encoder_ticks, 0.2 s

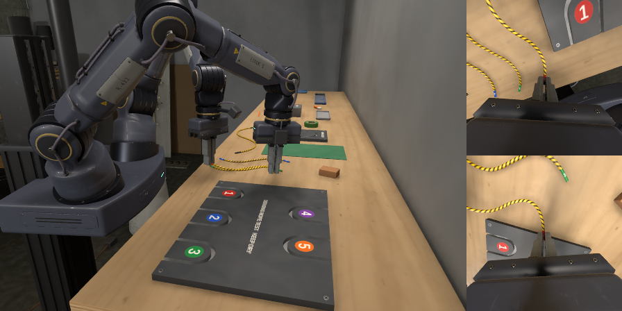R joints -7 49 21 80 -37 69 -61, 518 -58 913, -5 -1 -100, 97 23 -5, 4. L joints -29 34 10 114 -25 48 23, 339 -4 913, -3 -4 -100, -57 -82 5, 4. Torso joints 495. Base. Camera 489 -828 1215, -9 94 -33, 100 9 -1
1972,2611,2292,2962,1629,2829,1352,4,1713,2435,2159,3343,1761,2592,2308,4,495,0,0,2048

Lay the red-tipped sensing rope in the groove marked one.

1973,2602,2279,2965,1661,2851,1413,0,1734,2434,2174,3336,1791,2588,2295,0,495,0,0,2048
